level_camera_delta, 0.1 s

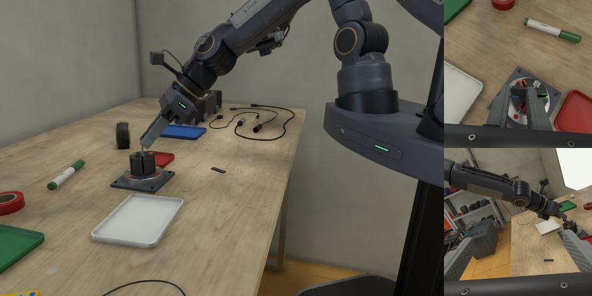R 96 38 997, -30 7 -95, -90 30 31, 110. L -153 218 672, -63 76 -15, -23 0 97, 19. Camera 319, 0 33 94, 100 -1 0

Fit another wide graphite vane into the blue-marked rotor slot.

R500500500500500500500 L500505500500499500495
